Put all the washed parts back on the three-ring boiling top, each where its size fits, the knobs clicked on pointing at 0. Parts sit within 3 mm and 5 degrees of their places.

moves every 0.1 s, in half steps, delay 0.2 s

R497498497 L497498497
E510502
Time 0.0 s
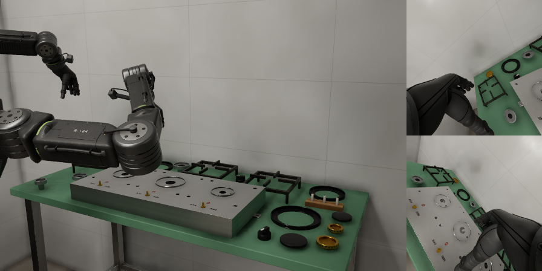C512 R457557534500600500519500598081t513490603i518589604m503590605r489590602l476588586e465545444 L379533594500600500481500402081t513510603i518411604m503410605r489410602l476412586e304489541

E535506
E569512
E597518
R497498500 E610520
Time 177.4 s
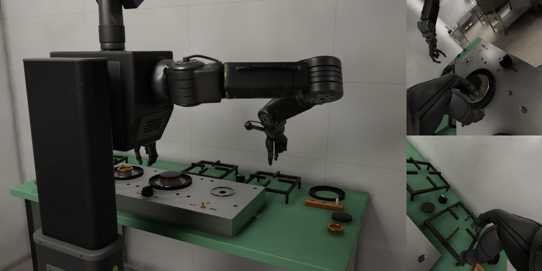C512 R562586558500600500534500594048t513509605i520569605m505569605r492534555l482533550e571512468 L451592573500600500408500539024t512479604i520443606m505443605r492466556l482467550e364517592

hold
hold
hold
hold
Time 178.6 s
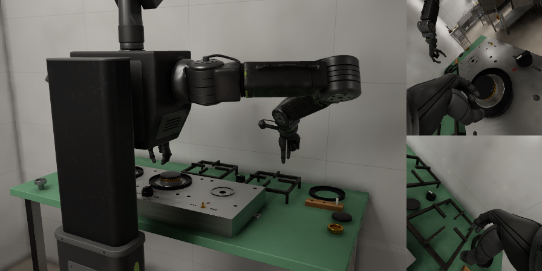C512 R571586561500600500535500594048t513509605i520569605m505569605r492534555l482533550e580512471 L460592576500600500408500539024t512479604i520443606m505443605r492466556l482467550e373517594

R532514507500514500500t500507500i500493500m500493500
R555524512500524500500t500512500i500488500m500488500
R574534517500534500500t500512500i500489500
R593540521502540499500t500505499i499497499m500498499
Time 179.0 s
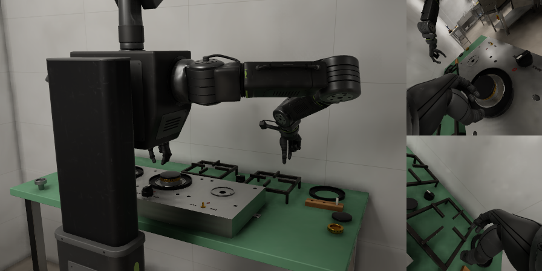C512 R573587561500600500537500593045t513510605i520568606m505567605r492534555l482533550e580512472 L461592576500600500408500539024t512479604i520443606m505443605r492466556l482467550e373517594

R602546525502546499500t499500500i500498500m500499500
R609548525502548499500t500499500i500499500
R609548525499548498500t500507498i500494499m500495499r500500499l500500499e496522569
R611548524499548498500t500502500i500498500m500498500r500500501l501500500e493526576
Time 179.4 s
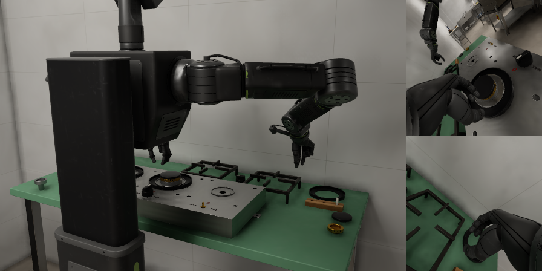C512 R586593565500600500555500584027t513520604i520559605m505559605r492534555l482533550e580515478 L460592576500600500408500539024t512479604i520443606m505443605r492466556l482467550e373517594

R612548526501550497500t500504500i500498500m500498500r501500500e488528583
R612548526501550497500t501509498i499496499m500496499r500500498l500500499
R609548525501548497500t500499500i500501500m500501500r500499500l500500501
R601544523501544497500r500500501
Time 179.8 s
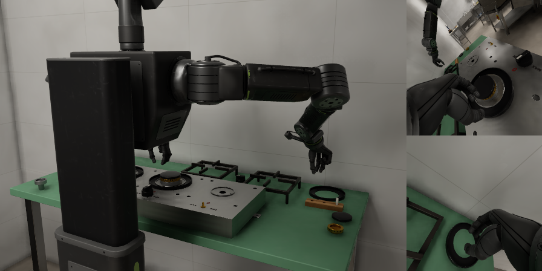C512 R604601569499600499575501567021t513523604i520555605m505556605r492534556l482533550e579519489 L460592576500600500408500539024t512479604i520443606m505443605r492466556l482467550e373517594

R588538521501540497500r500500501l500500501
R569528516501532497500
R550520511501524497500
R529512506
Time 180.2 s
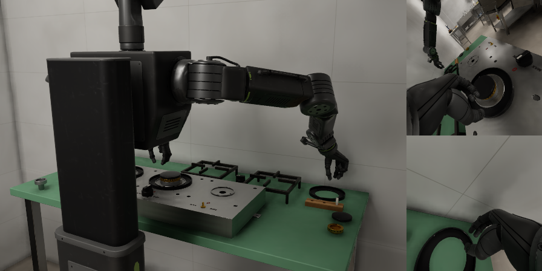C512 R618608573499600499587501548020t513524604i520556605m505556605r492533555l482533550e575526502 L460592576500600500408500539024t512479604i520443606m505443605r492466556l482467550e373517594

hold
hold
hold
hold
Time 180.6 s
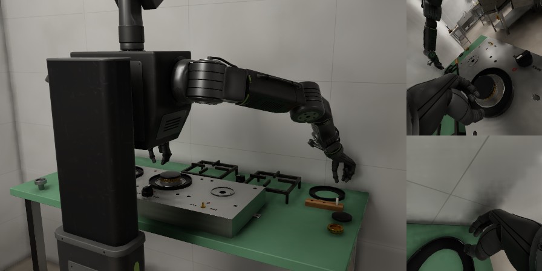C512 R627612576500600499593500537022t513522604i520556605m505557605r492534555l482533550e571531509 L460592576500600500408500539024t512479604i520443606m505443605r492466556l482467550e373517594

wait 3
R498496497
hold
hold
R498498497
hold
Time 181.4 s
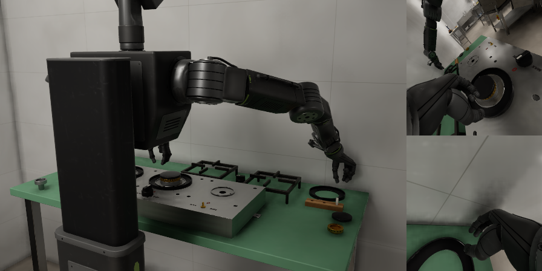C512 R627612576500600500593500537022t513522604i520556605m505557605r492534555l482533550e571531509 L460592576500600500408500539024t512479604i520443606m505443605r492466556l482467550e373517594

hold
R497510499501502502500
R497522499
R497532499
R499538498t500502500i500498500m500498500
R497536499t500504500i500496500m500496500
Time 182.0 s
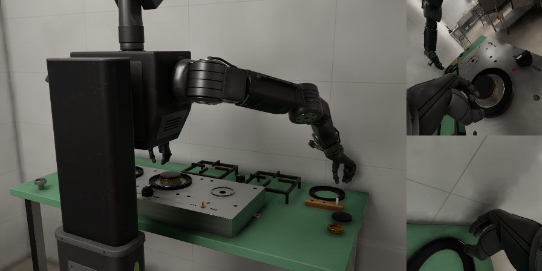C512 R627613576500600500593500536022t513522604i520556605m505557605r492534555l482533550e570533510 L460592576500600500408500539024t512479604i520443606m505443605r492466556l482467550e373517594

R498532497i500496500
R496522498t500503500i500496500m500496500
Rt500503500i500495500m500496500
Rm500496500
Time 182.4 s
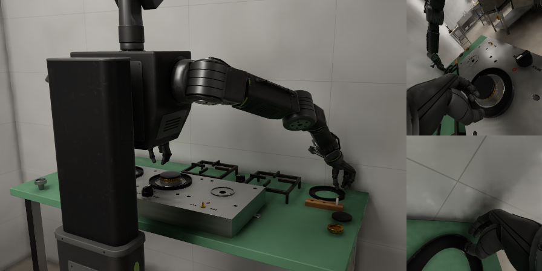C512 R627619576499600500593501536016t513525604i520553605m505554605r492534555l482533550e567538513 L460592576500600500408500539024t512479604i520443606m505443605r492466556l482467550e373517594

Rt500503500i500495500m501496500
Rt500503500i500495500m501496500
Rt500503500i500495500m500496500
Rt500504500i500495500m500495500
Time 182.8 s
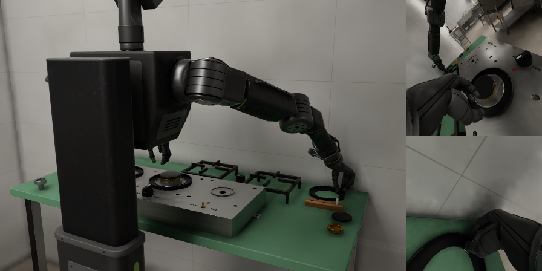C512 R627621576499600500593501536009t513527604i520548605m505549605r492534555l482533550e566540514 L460592576500600500408500539024t512479604i520443606m505443605r492466556l482467550e373517594

Rt500504500m500495500
Rt500504500i499499499m499500500
Rt500505500i499500499m500501499
Rt500505500
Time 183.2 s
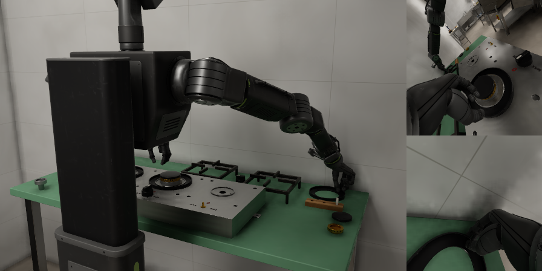C512 R627621576499600500593501536002t513530604i521544606m506545606r492534555l482533550e566540514 L460592576500600500408500539024t512479604i520443606m505443605r492466556l482467550e373517594

Rt500506500
R499496498t501515494i498492497m499493497r500500499l500500499
R499480498502498499500t504529484i496484493m498485492r500500498l500500498
R496458498502492499500t506537473i494478488m498480487r500500497l501500498
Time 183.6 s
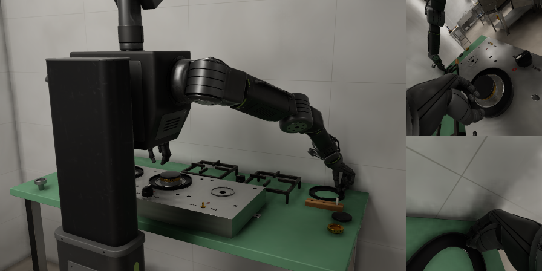C512 R627620576499600500593501536000t513533605i520544605m506546605r492534555l482533550e566540514 L460592576500600500408500539024t512479604i520443606m505443605r492466556l482467550e373517594

R485430495500482500500m498481488l501500498e544428452
R470410492500470500500t507537474i494479488r500500498l501500498
R442406487500458500500r500500498l500500498
R414414483500452500500r500500498l500500498
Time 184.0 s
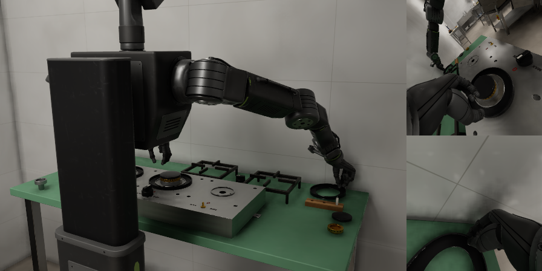C512 R627616576500600500592500539000t512535604i520542605m505544604r492534553l483533548e570534510 L461592576500600500408500539024t512479604i520443606m505443605r492466556l482467550e373517594

R390432478500448500500
R376452477498448501500r500500498l500500498
R367472477499446503500e515468429
R363484478499446503500e509480444
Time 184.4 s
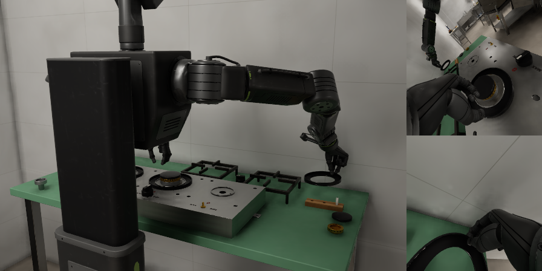C512 R616602574501600500580499560000t512535604i520542605m505544604r492534551l482533546e578521496 L460592576500600500408500539024t512479604i520443606m505443605r492466556l482467550e373517594

R363494478499446503500r500501498l500501499e506486450
R362498476498446501500e504492459
R362500476498448501500e503496468
R362500476498448501500e501496478
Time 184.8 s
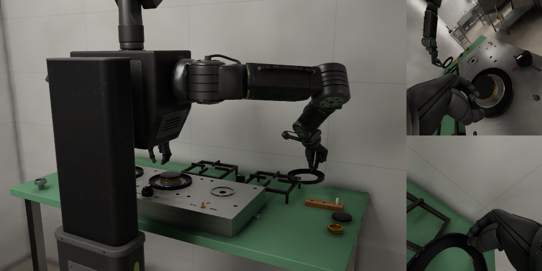C512 R595599570501600500560500580000t512535604i520542605m505544604r492534549l482533544e580517485 L460592576500600500408500539024t512479604i520443606m505443605r492466556l482467550e373517594

R363500478499446503500
R363502478499446503500r499501499l500501499
R363502478499446503500
R363502478498446501500
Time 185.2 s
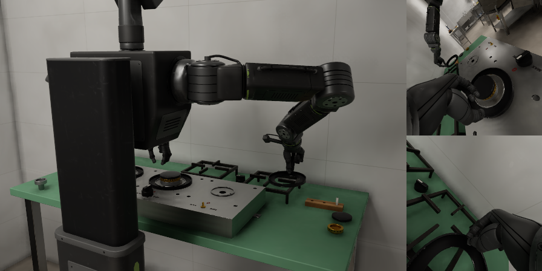C512 R574599566501600500535500594000t512535604i520542605m505544604r492534548l482534544e580517481 L460592576500600500408500539024t512479604i520443606m505443605r492466556l482467550e373517594

R362502476498446501500
R362502476498446501500e498504529
R362502476498446501500e499500538
R364500477498448501500e496502549
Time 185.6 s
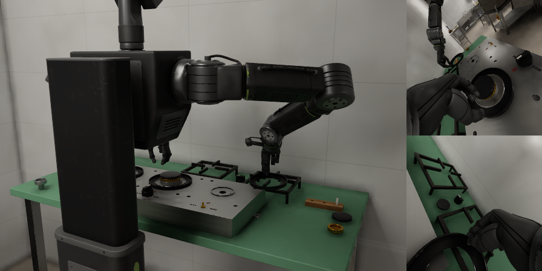C512 R553600562501600499507501600000t512535604i520542605m505544604r491535547l482535543e580518481 L460592576500600500408500539024t512479604i520443606m505443605r492466556l482467550e373517594

R364502477498448501500e495502556
R367500477498448501500
R374502478498450501500
R389500479498456501500
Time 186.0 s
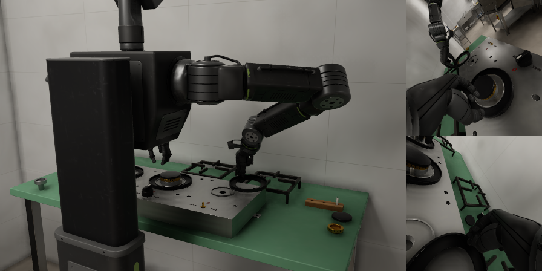C512 R531600559502600499478501597000t512535604i520542605m505544604r491535547l482535543e580519487 L460592576500600500408500539024t512479604i520443606m505443605r492466556l482467550e373517594

R409500483499464503500
R432500486499474503500
R460500491499484503500
hold
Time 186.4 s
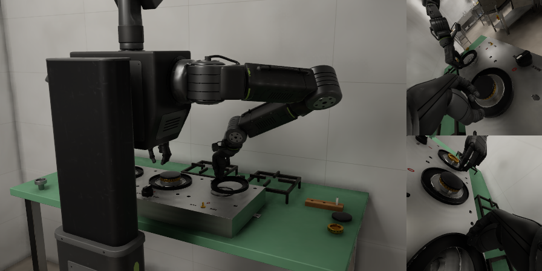C512 R513600555502600499454502589000t512535604i520542605m505544604r491535547l482535543e577520497 L460592576500600500408500539024t512479604i520443606m505443605r492466556l482467550e373517594

hold
hold
hold
hold
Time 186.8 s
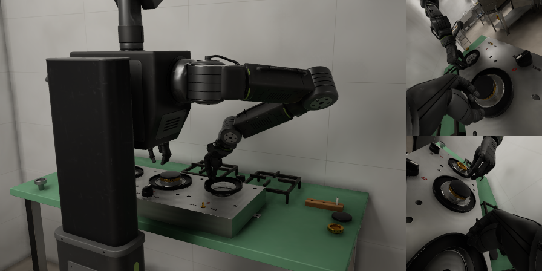C512 R508601554501600498448502585000t512535604i520542605m505544604r491535547l482535543e577521500 L460592576500600500408500539024t512479604i520443606m505443605r492466556l482467550e373517594

hold
hold
R500500500
hold
hold
Ri494479487m498482489r500501500
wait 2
R498504497497500499500
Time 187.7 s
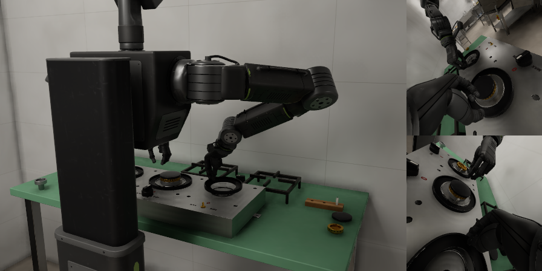C512 R508601554501600498448502585000t512535604i520542605m505544604r491535547l482535543e576521500 L460592576500600500408500539024t512479604i520443606m505443605r492466556l482467550e373517594

R497510495496500500500
R497516495
R497520495
R498520497
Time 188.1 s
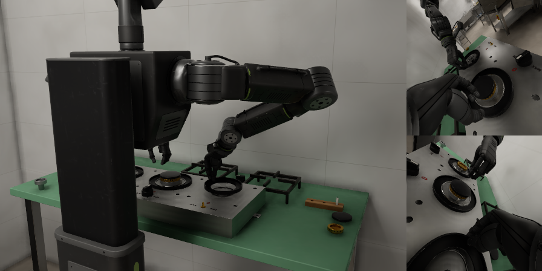C512 R508601554501600497448503585000t512535604i519542605m505543604r491536547l482535543e576521501 L460592576500600500408500539024t512479604i520443606m505443605r492466556l482467550e373517594

R498518497
R499512498
hold
hold
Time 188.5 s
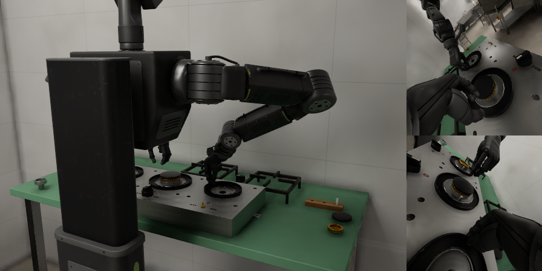C512 R508605554500600497448503585000t512535604i519542605m505543604r491536547l482535543e576523501 L460592576500600500408500539024t512479604i520443606m505443605r492466556l482467550e373517594

R499500498
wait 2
Rt503521490i497489495m499491495
R499498498t501500500i500499500m500499500
Rt500499500i500501500m500501500
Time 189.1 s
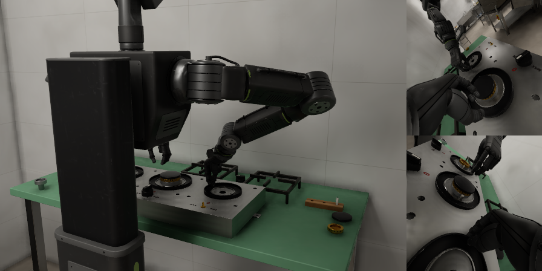C512 R508606554500600496448503585000t512535604i519542605m505543604r491536547l482535543e576524501 L460592576500600500408500539024t512479604i520443606m505443605r492466556l482467550e373517594

Rt500499500i500501500m500502500
Rt500499499i500502499m500502499
Rt500499500i500503500m500503500
Rt500492500i501510500m500508501r500500502l500499503
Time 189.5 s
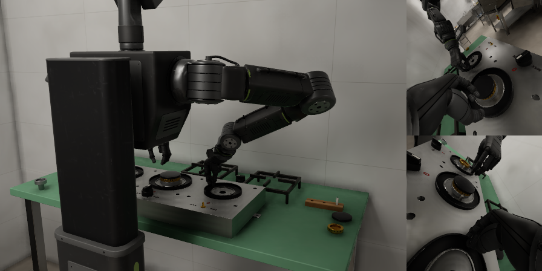C512 R508605554500600496448503585000t512532605i519543605m505545605r491536547l482535543e576524501 L460592576500600500408500539024t512479604i520443606m505443605r492466556l482467550e373517594

Rm500507501r500499503
Rt500494500i500507500r500497504l501498505
Rm500502500r500498505l500500503
R501496497m500502500r500500503 L502500499
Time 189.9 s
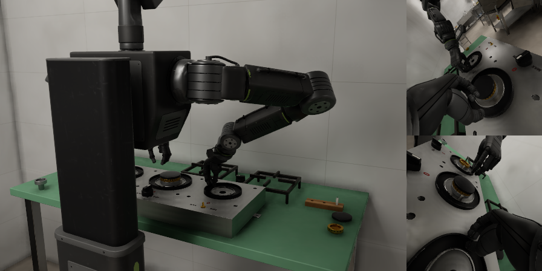C512 R508605554500600496448503585013t512526604i520551605m505552605r491536549l482534545e576524501 L460592576500600500408500539024t512479604i520443606m505443605r492466556l482467550e373517594

R505480497500502500500i500501500r500501503l500500501 L510500506500492500500
R513464495500506500500r500500502l500500501 L522500518500484500500
R545462490500518500500r500500502 L537502532500474500500
R579468485502528499500l500500501 L550504543500464500500
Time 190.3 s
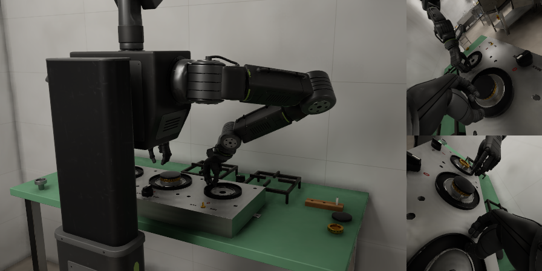C512 R508605554501600496448503585018t512524604i520554605m505554605r492534553l481534548e576523501 L461592576500600500408500538024t512479604i520443606m505443605r492466556l482467550e374517595

R610484478502536499500r500500501 L561504550502456499500
R628494475502540499500e515500374 L569504555502452499500
R638502471502540499500e506504374 L574506557502450499500
R641504472502540499500 L575506558502448499500
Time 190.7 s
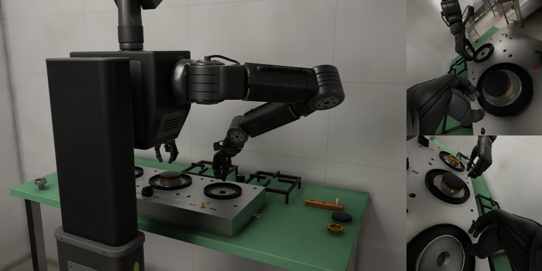C512 R518600552500600497459503591018t512524604i520555605m505555605r492534555l481534549e579519491 L467593583500600500402500522024t512479604i520443606m505443605r492466556l482467550e378519597

R644506473502538499500l501499501 L575506558502448499500
R642506474502536499500 L575506558501448497500
R642506474502532499500 L577506557501448497500
R642504474501530497500 L578508555501446497500
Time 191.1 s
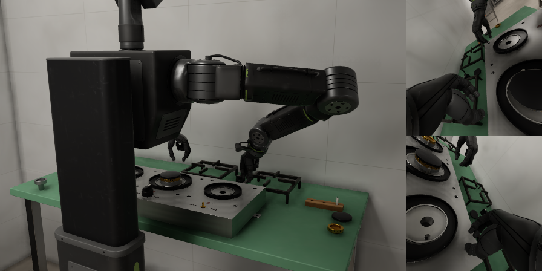C512 R540600549499600498480502598018t512524604i520555605m505555605r492534555l482533549e580519472 L479594592499600500400499495024t512479604i520443606m505443605r492466556l482467550e387523600

R641504472501526497500e488500447 L579508554502446499500e581532509
R642504474502524496500 L580508551502448499500e586528506
R642504474503522498500 L583508549502448499500
R644504473502520499500 L583508544502448499500
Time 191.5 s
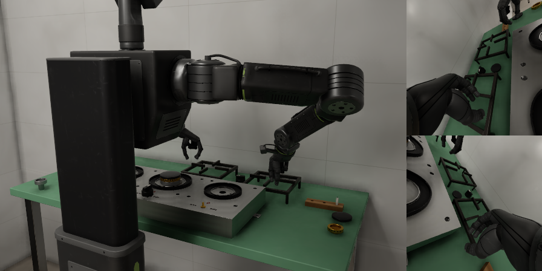C512 R563601545499600498497502600018t512524604i520555605m505555605r492534556l482533550e579518461 L491596601500600499406500467024t512479604i520443606m505443605r492466556l482467550e398529602

R642504474502518499500 L584510542502448499500
R640504475502516499500 L585510539502448499500
R629504476501512497500 L587512531502448499500
R615502480501510497500 L590514524502448499500
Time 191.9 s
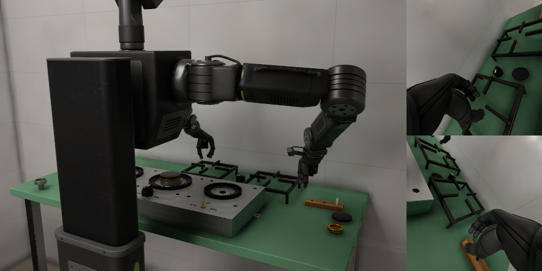C512 R583602542499600499507501600018t512524604i520555605m505555605r492534556l482533550e578518457 L503597608500600499417499445024t512479604i520443606m505443605r492466556l482467550e412533602

R590500483 L589514511502448499500e623522461
R565500488502504499500 L590516499502448499500e624518452
R537498492 L586516481502448499500
L580520466503448501500
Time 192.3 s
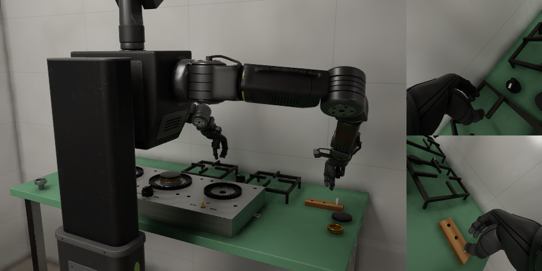C512 R606603539500600500514501599018t512524604i520555605m505555605r492534556l482533550e578519459 L519600614500600499438499421024t512479604i520443606m505443605r492466556l482467550e430538598

L565522453503452501500
R499498498 L549526449502456499500
L531526457502466499500
L515524470500474500500
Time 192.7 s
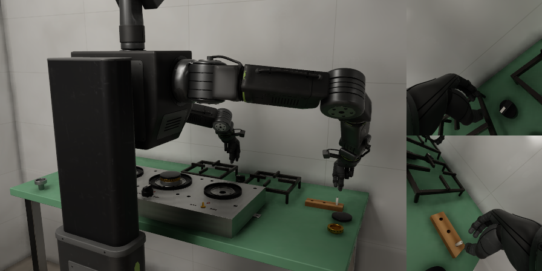C512 R611604538499600500515500599018t512524604i520555605m505555605r492534556l482533550e578519460 L532603611500600499462499407024t512479604i520443606m505443605r492466556l482467550e449541589

L506516483
L499508491500492500500
hold
hold
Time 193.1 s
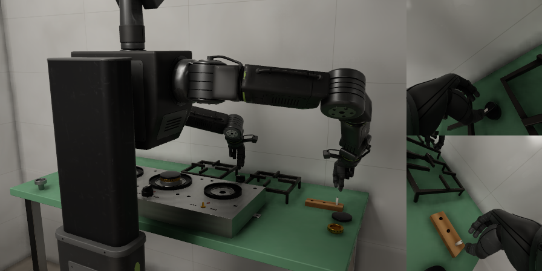C512 R611604538500600500515500599018t512524604i520555605m505555605r492534556l482533550e578520460 L537607606500600500478500402024t512479604i520443606m505443605r492466556l482467550e457544582

L497498499
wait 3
R495496499
R493496500
L496498500
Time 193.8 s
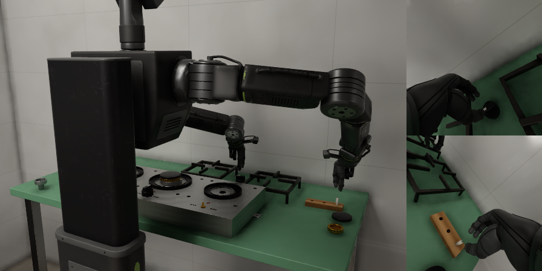C512 R611604538500600500515500599018t512524604i520555605m505555605r492534556l482533550e578520460 L537607605500600500480500402024t512479604i520443606m505443605r492466556l482467550e458544581

hold
hold
hold
L496510498
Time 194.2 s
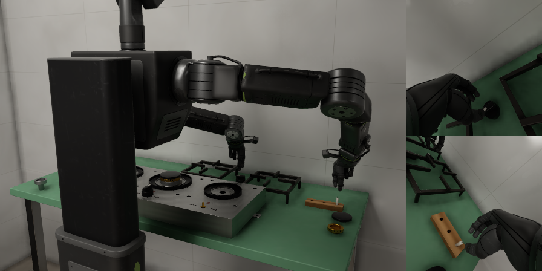C512 R610604538500600500515500599018t512524604i520555605m505555605r492534556l482533550e578519460 L537607605500600500480500402024t512479604i520443606m505443605r492466556l482467550e458544581

L495522499
L495534499
L495540499t500498501i500504500m500503500
L496540498t500496501i500506500m500505500
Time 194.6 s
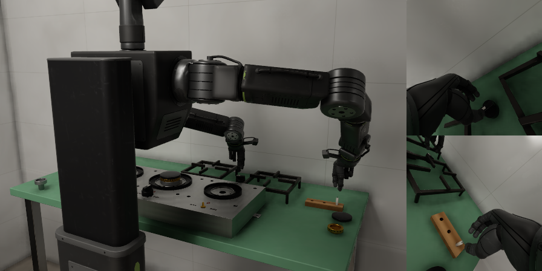C512 R610604538500600500515500599018t512524604i520555605m505555605r492534556l482533550e578519460 L537610605500600500480500402024t512479604i520443606m505443605r492466556l482467550e458545581

L496536498t500496500i500506500m500505500
Lt500494500i500506500m500505500
L497512499t500494500i500506500m500505500
Lt500495500i500506500m500505500
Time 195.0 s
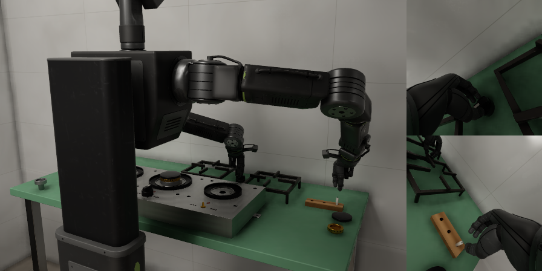C512 R610604538500600500515500599018t512524604i520555605m505555605r492534556l482533550e578519460 L537615605500600500479500402016t513476605i520448606m505447605r492466556l482467550e459548578

L497500499t500498500i500505500m500506500
Lt501494498i499503499m500502499
Lt501486495i498506497m500505497r500500498l500500498
Lt502478491i498508495m499507495
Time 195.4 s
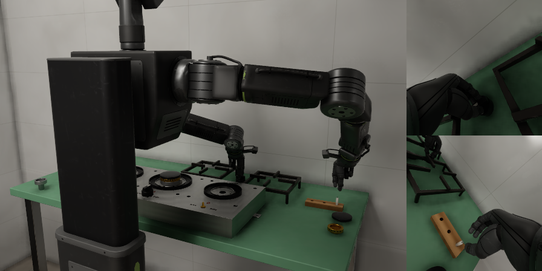C512 R610603538500600500515500599018t512524604i520555605m505555605r492534556l482533550e578519460 L537617605500600500480500402009t512474605i521453606m505452606r492466556l482467550e459548577

Li498509496r500500497l501500498
Li498511496m499509496l501499498
Lr500500498
Lt503481493r500500498l500500498
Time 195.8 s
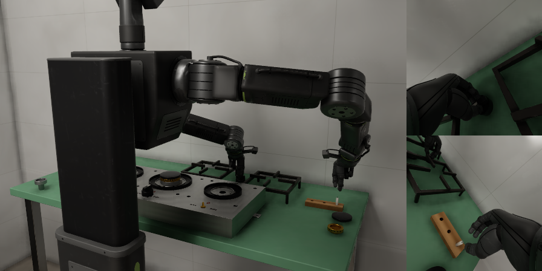C512 R610604538500600500515500599018t512524604i520555605m505555605r492534556l482533550e578519460 L537617605500600500479500402007t512471604i520452605m505451605r492466553l482467548e459548577

Lr500500498l500500498
L497496499
L496480498500506500500r500500498l500500498e496486514
L494462494500512500500
L489442481500524500500
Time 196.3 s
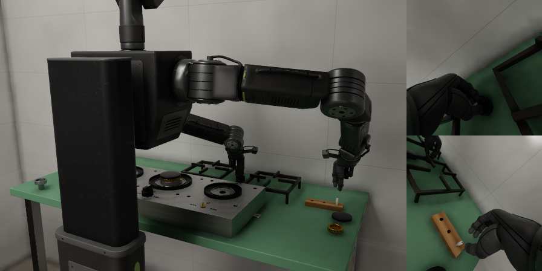C512 R610604538500600500515500599018t512524604i520555605m505555605r492534556l482533550e578519460 L537617605500600500480500402007t512472604i520453606m505452605r492466551l482466545e459548577

L484430463500534500500r500499498l500499499
L473430442500544500500
L466436425500550500500e445472552
L460450410500552500500e445478545
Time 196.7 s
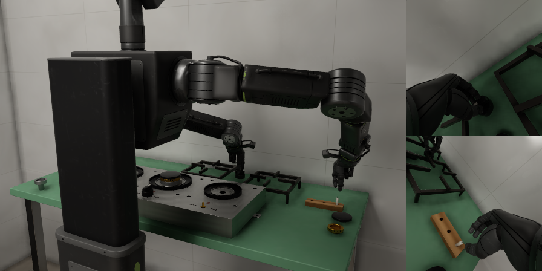C512 R610604538500600500515500599018t512524604i520555605m505555605r492534556l482533550e578519460 L536610603500600500469500405007t512472604i520453606m505452605r492466549l482466544e455545583

L458460402500552500500e452480537
L455472397498552501500r500499499l500499499e459486528
L455476397498554501500e465490523
L454480395498554501500e470490520
